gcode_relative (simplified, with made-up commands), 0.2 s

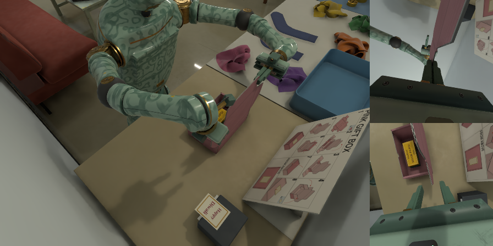R 670 -237 1028, -1 37 -93, 100 0 -1, 42. L 670 28 1057, 0 -100 0, 100 0 0, 2. Base. Camera 847 -544 1597, -39 41 -82, 76 65 -3

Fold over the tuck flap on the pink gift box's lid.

T2 G91 G1 X-7.9 Y0.3 Z-2.1 A-0.1 B-4.6 C-0.1 S0.0
